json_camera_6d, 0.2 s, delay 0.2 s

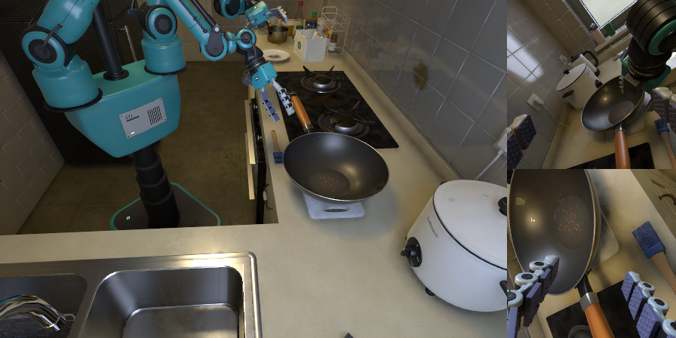R 95 -187 927, 48 86 16, -50 12 86, 70. L 58 -495 982, 31 73 -61, -88 46 11, 116. Camera 656, 1 -74 -67
{"right": {"position": [0.095, -0.187, 0.927], "rotation": [-0.719, 0.495, -0.489, -0.500, 0.121, 0.858], "gripper": 0.070}, "left": {"position": [0.058, -0.495, 0.982], "rotation": [-0.362, -0.502, -0.786, -0.880, 0.462, 0.110], "gripper": 0.116}}

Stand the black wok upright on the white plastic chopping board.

{"right": {"position": [0.095, -0.185, 0.926], "rotation": [-0.720, 0.494, -0.488, -0.499, 0.122, 0.858], "gripper": 0.070}, "left": {"position": [0.058, -0.495, 0.982], "rotation": [-0.362, -0.502, -0.786, -0.880, 0.462, 0.110], "gripper": 0.116}}
